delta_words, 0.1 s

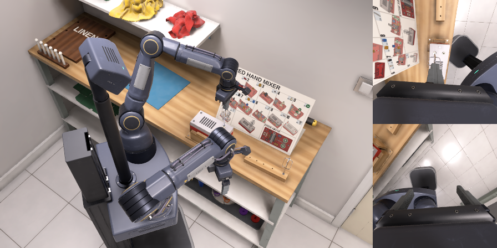R 89 1138 652, 0 100 0, 29 0 -96, 110. L 147 1213 1050, 1 100 0, -61 0 -79, 0. Base. Camera 1484, -2 79 62, 100 2 0

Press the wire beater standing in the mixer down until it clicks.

R right 0 L left 1 down 11 tipaway 0 open 1 B500500500
